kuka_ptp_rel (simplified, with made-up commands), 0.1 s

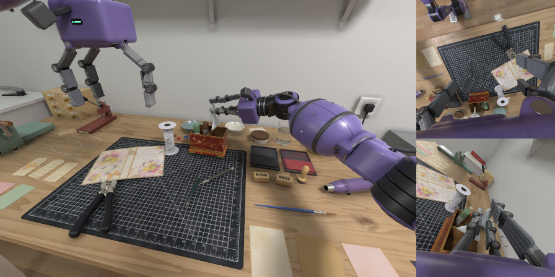R joints 112 41 -55 51 -42 44 -95, 857 122 199, 29 93 -21, 88 -17 45, 14. L joints 162 91 -94 102 118 -108 46, 533 267 318, 0 0 -100, 0 100 0, 128. Torso joints 247. Camera 240 19 435, 84 18 -51, 21 -98 0

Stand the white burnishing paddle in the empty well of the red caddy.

R: PTP_REL {A1 -0.94, A2 -0.50, A3 0.37, A4 -0.33, A5 0.00, A6 -0.09, A7 -1.09}
R: GRIP(1.2)
L: PTP_REL {A1 0.01, A2 0.05, A3 0.01, A4 0.02, A5 0.00, A6 -0.01, A7 -0.01}
